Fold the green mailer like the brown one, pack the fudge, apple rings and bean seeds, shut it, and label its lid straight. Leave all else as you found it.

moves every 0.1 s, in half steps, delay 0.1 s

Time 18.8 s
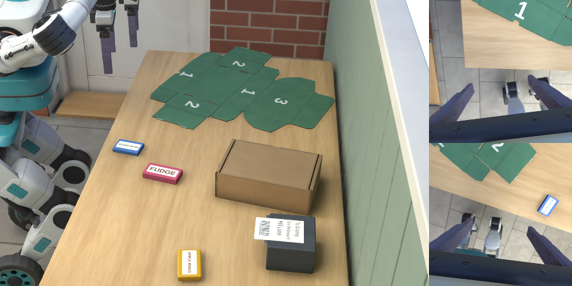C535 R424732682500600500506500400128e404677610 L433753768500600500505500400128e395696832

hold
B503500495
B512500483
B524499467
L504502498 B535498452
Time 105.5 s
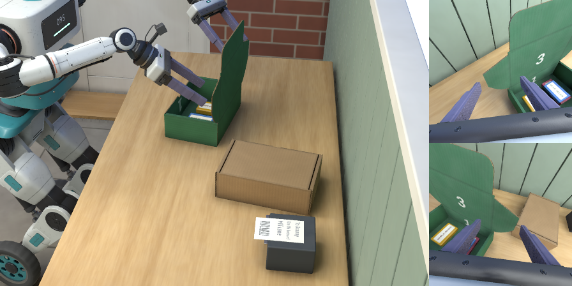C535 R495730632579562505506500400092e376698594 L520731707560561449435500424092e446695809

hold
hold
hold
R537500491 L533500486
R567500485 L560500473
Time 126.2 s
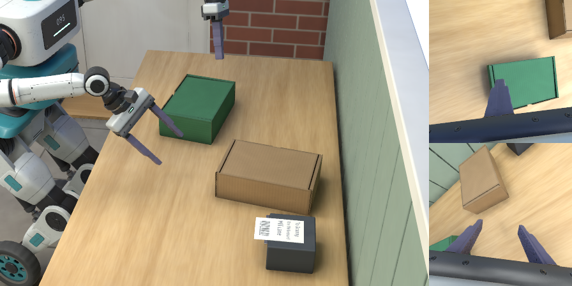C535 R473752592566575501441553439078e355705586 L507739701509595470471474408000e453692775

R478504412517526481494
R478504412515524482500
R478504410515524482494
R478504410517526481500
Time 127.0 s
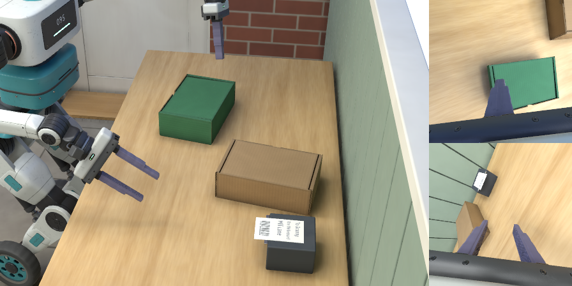C535 R463753553583555490444580480053e336714584 L508739701509595470471474408000e453692775

R474504401518526483494
R472504400518526483500
R472504402515524482493
R472506400515524482500e512506498
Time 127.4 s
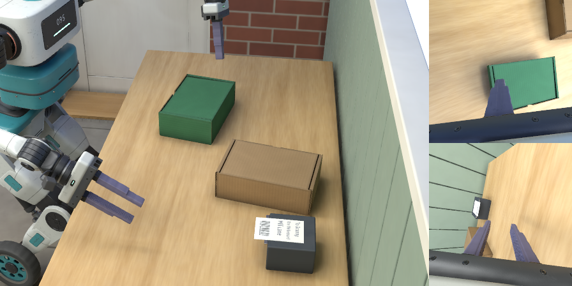C535 R458754534586547481452588499047e335716584 L508739701509595470471474408000e453692775

R478504423513520487500
R491500463
hold
R500500500
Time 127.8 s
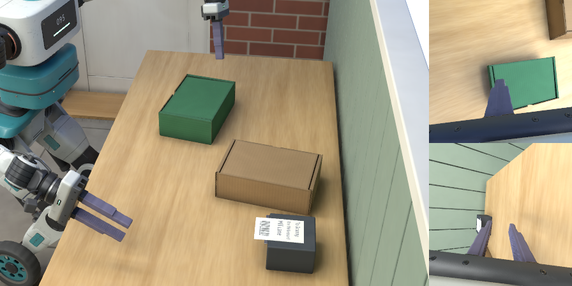C535 R453754518587541474461591512040e337717584 L508739701509595470471474408000e453692775

hold
hold
hold
L498498501
L496498499
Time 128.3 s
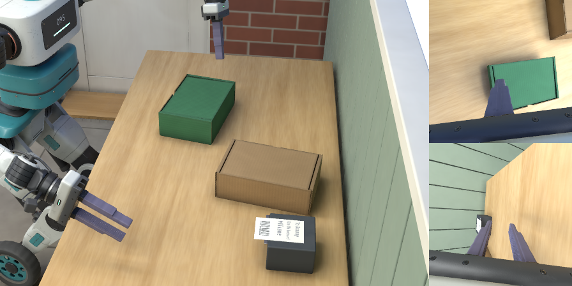C535 R453754518587541474461591512040e337717584 L508739701509595470471474408000e453692775

hold
hold
hold
B503500502
B514500511
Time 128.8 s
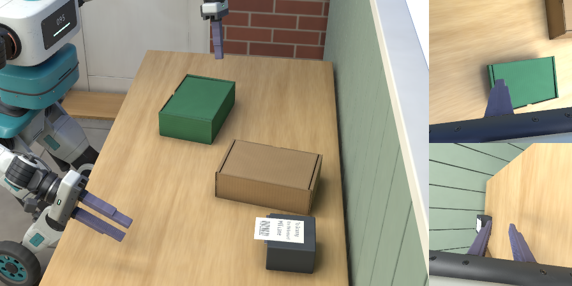C535 R453754518587541474461591512040e337717584 L507738701509595470471474408000e453692776

B530501523
R509504501500500500500 L505506503 B544501532
B550501536
R502502501 B549501536
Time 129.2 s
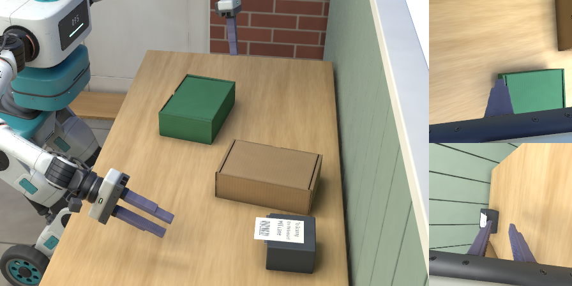C535 R482754523589541480460591509040e357717580 L522738709511595471478474406000e461692779

R498500500 B541502531
B528501521
B512500509
R493496497 L495496497
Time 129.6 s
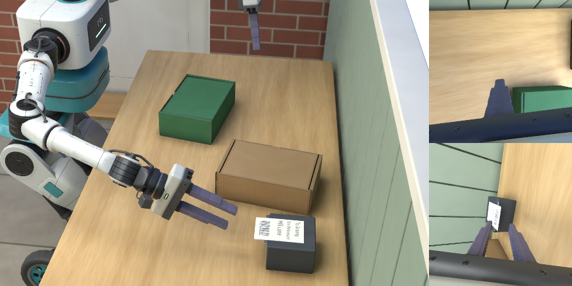C535 R514755530590541487459591505040e388717577 L539739719513595472486474405000e472692784

R493496497
hold
hold
hold
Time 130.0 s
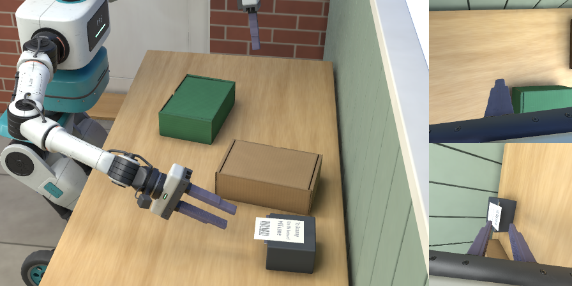C535 R512754529590541487460591505040e388717577 L537739718513595472485474405000e472692784

hold
R532508496
R561516491500498500500
R568518494
R557510492
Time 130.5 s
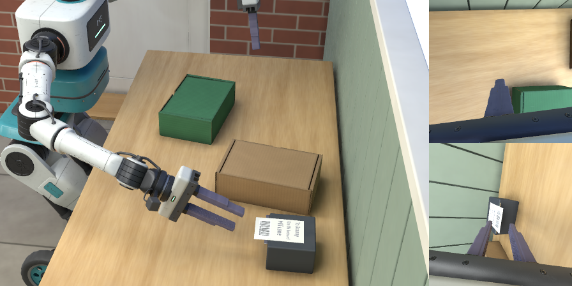C535 R519756529591541488460591505040e396719578 L538738718513595472485474405000e473692784

R548504494
R538502495
R520500496
hold
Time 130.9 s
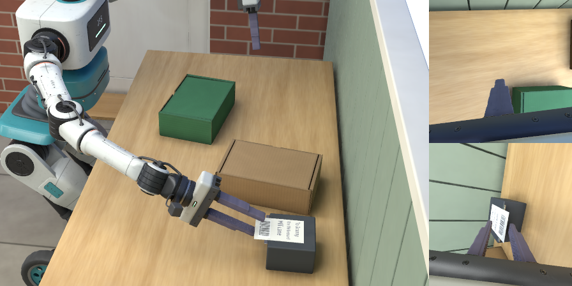C535 R530758527591541489460591505040e412722584 L538739718513595472485474404000e473692784

hold
R500500500500500500460
hold
hold
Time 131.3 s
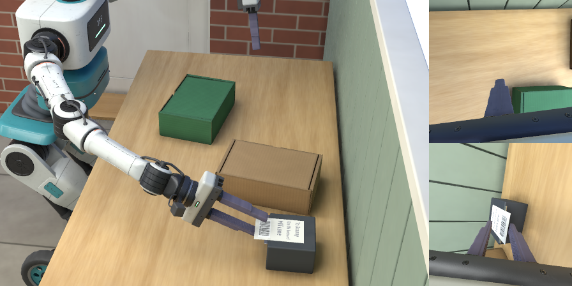C535 R531757527591541488460591505040e413722584 L538738718513595472485474405000e473692784

hold
hold
hold
hold
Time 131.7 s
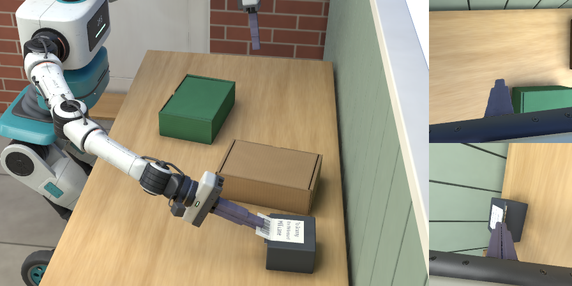C535 R531757527591541488460591505000e413722584 L538738718513595472485474405000e473692784

hold
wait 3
R498500498
hold
hold
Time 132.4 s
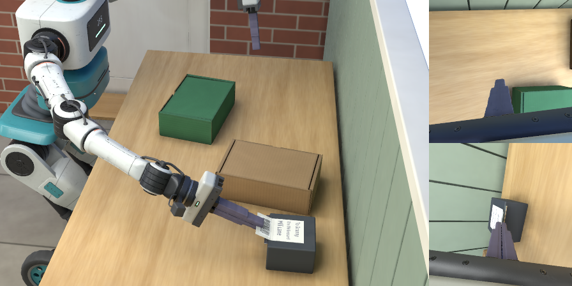C535 R531757527591541488460591505000e413722584 L538738718513595472485474405000e473692784

R494490499
R488478500
R480462502
R478450504
